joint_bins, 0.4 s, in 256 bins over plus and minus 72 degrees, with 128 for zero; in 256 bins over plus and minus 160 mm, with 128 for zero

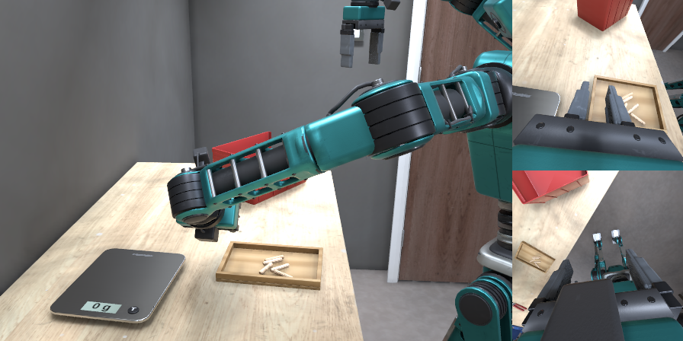R joints 127 -2 -95 67 -53 98 -109, 402 75 354, 0 0 -100, 0 -100 0, 94. L joints 66 104 -95 75 -16 69 -108, 324 552 102, 52 -63 -57, -77 -64 0, 30. Torso joints 238. Camera -342 1033 482, 72 -61 -32, -65 -76 0

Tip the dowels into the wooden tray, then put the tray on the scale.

128 128 128 128 128 128 128 255 127 123 121 127 134 122 121 82 128
